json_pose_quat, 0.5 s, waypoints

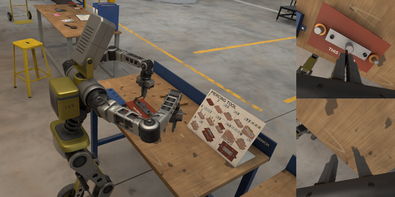R 374 -360 192, 0 -1 -100, 87 -50 0, 35. L 434 -10 203, 0 0 -100, 28 -96 0, 5. Base. Camera -392 -1165 1032, 51 69 -51, 83 -55 10
{"right": {"position": [0.374, -0.360, 0.192], "rotation": [0.002, 0.866, 0.500, -0.002], "gripper": 0.035}, "left": {"position": [0.434, -0.010, 0.203], "rotation": [0.001, -0.990, -0.142, 0.001], "gripper": 0.005}, "base": [0.000, 0.000, 0.000]}

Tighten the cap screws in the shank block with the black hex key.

{"left": {"position": [0.436, -0.074, 0.196], "rotation": [-0.003, -0.874, -0.485, -0.001], "gripper": 0.000}}
